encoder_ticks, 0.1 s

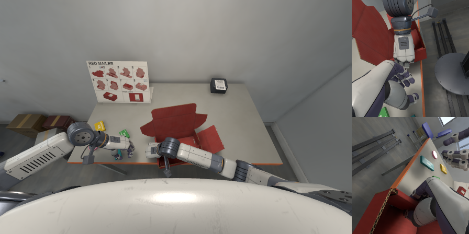R joints 20 13 -71 105 22 -64 -24, 323 112 813, 26 -7 -96, -3 100 -8, 5, tips 13 31 124, 21 49 125, 4 52 124, -12 57 121, -28 58 109. L joints -11 69 -17 131 77 -63 -24, 282 247 918, -25 7 -96, -39 90 17, 23, tips 15 -28 125, 21 -66 125, 4 -66 125, -12 -67 121, -28 -69 109. Torso joints 796. Base. Head 0 56. Camera 120 0 1495, 56 0 -83, 0 -100 0
2277,2192,1242,3237,2295,1324,1777,5,13,31,124,21,49,125,4,52,124,-12,57,121,-28,58,109,1921,2832,1858,3536,2928,1329,1770,23,15,-28,125,21,-66,125,4,-66,125,-12,-67,121,-28,-69,109,796,0,0,2048,2048,2684

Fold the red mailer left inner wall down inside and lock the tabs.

2303,2175,1268,3189,2319,1341,1772,0,15,54,116,19,33,118,4,45,120,-12,57,121,-28,58,109,2031,2771,1811,3478,2938,1255,1726,24,15,-27,125,21,-67,126,4,-66,125,-12,-67,121,-28,-68,109,796,0,0,2048,2047,2684
